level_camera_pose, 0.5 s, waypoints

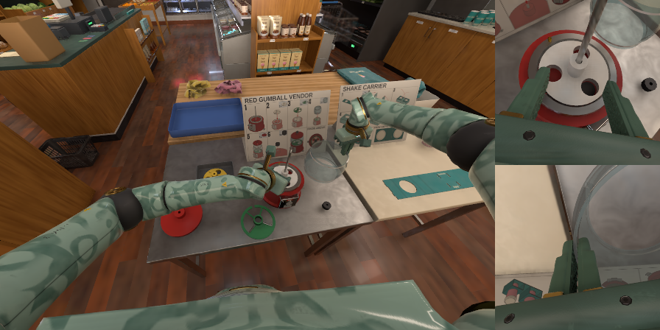R 406 493 481, 17 99 3, -97 17 -19, 4. L 112 471 345, 50 63 59, 77 -1 -64, 60. Base. Camera 633, 0 77 64, 100 0 0
R602623370517599503403517481004 L528618336550563559577499436060 B500500500

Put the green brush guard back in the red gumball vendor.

R602623370517599503403517481000 L514626317549564559577499436060
